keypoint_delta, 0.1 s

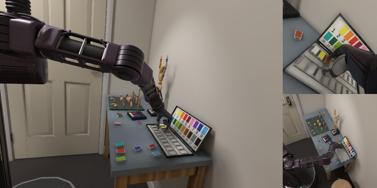R 156 313 641, 0 100 0, 96 0 28, 25, tips 12 13 104, 13 65 105, 6 36 60, -8 34 53, -18 33 47. Base. Camera 345, 3 22 97, 99 -12 0

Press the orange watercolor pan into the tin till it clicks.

R495509498503499501494500499t500500500i500500500m500500502r500500502l500500500
